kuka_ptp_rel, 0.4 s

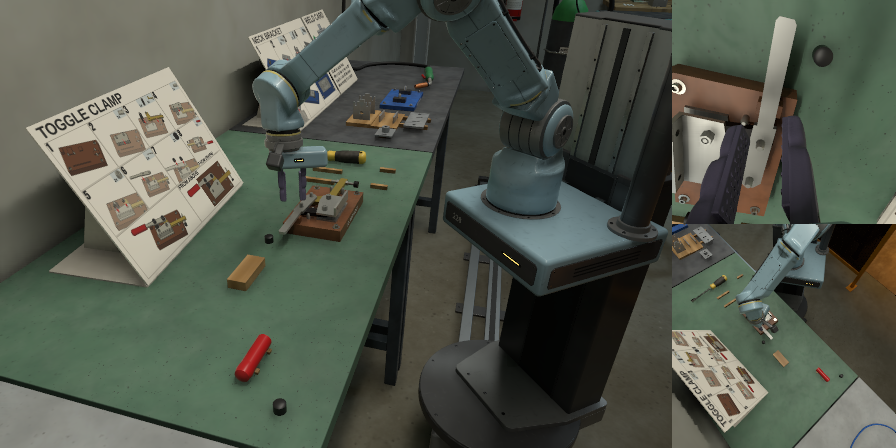R joints -18 43 -44 103 30 64 37, 567 -76 937, 4 15 -99, 97 -25 0, 25. Torso joints 523. Base. Camera 823 767 1363, -34 -80 -49, -92 39 1

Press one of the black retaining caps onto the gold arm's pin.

PTP_REL {A1 4.33, A2 0.92, A3 9.60, A4 -8.44, A5 -14.83, A6 3.50, A7 -27.90}
GRIP(27.6)
